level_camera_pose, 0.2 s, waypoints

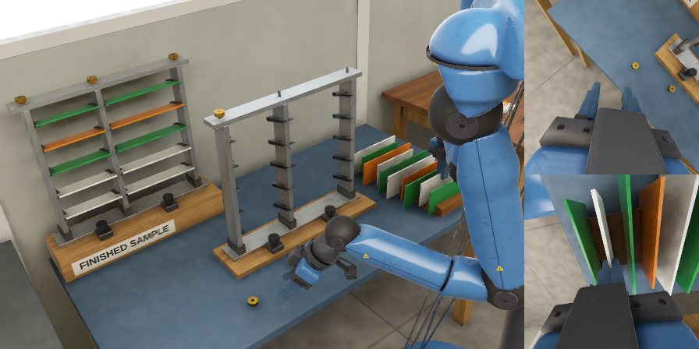R 527 970 1509, 0 100 0, -58 0 81, 4. L -8 869 920, -54 81 22, 31 -5 95, 42. Base. Camera 1074, -4 52 85, 100 7 0
R632743627500600500442500581004 L498717480446581522531495595042 B500500500

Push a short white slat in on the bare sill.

R625726624500600500443500582001 L498717480446581523531494595042
